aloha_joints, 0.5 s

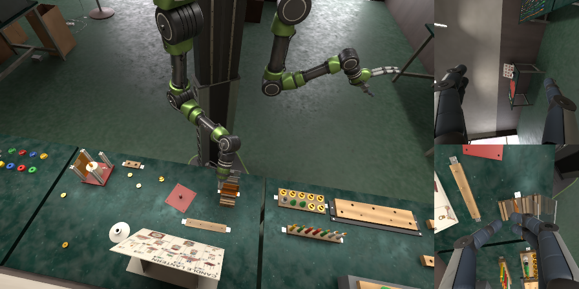R joints -19 -15 109 -35 -72 -119, 405 -176 207, 0 -1 -100, -79 61 -1, 14, tips 0 -16 146, 12 15 146, -12 15 147. L joints 59 -5 132 -1 -85 0, 339 664 512, 49 86 -14, -8 -12 -99, 126, tips 0 75 145, 12 -74 147, -12 -74 147. Torso joints 833. Base. Camera 818 -401 1176, -53 24 -81, 38 92 3
[1.037, -0.086, 2.303, -0.011, -1.487, 0.007, 1.00, 0.000, 0.075, 0.145, 0.012, -0.074, 0.147, -0.012, -0.074, 0.147, -0.325, -0.267, 1.908, -0.607, -1.263, -2.081, 0.11, 0.000, -0.016, 0.146, 0.012, 0.015, 0.146, -0.012, 0.015, 0.147, 0.833, 0.000, 0.000, 0.000]

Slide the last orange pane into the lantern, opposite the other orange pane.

[1.038, -0.086, 2.304, -0.010, -1.487, 0.006, 1.00, 0.000, 0.075, 0.145, 0.012, -0.074, 0.147, -0.012, -0.074, 0.147, -0.449, -0.233, 1.814, -0.613, -1.218, -2.037, 0.11, 0.000, -0.016, 0.145, 0.012, 0.015, 0.146, -0.012, 0.015, 0.147, 0.833, 0.000, 0.000, 0.000]
